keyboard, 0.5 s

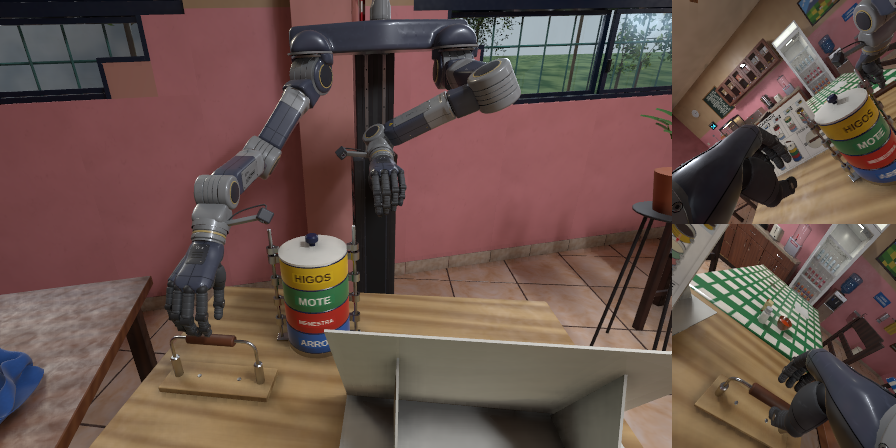R -237 388 519, 0 100 -9, -15 -9 -98, 36, tips 15 21 124, 21 72 125, 4 72 125, -12 73 122, -28 75 109. L 91 287 776, 0 87 -49, 2 49 87, 20, tips 15 -30 124, 21 -65 125, 5 -64 126, -12 -65 121, -28 -67 109. Base. Camera 529, -2 38 93, 100 4 0

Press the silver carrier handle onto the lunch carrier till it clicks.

R> f27 s2 x1
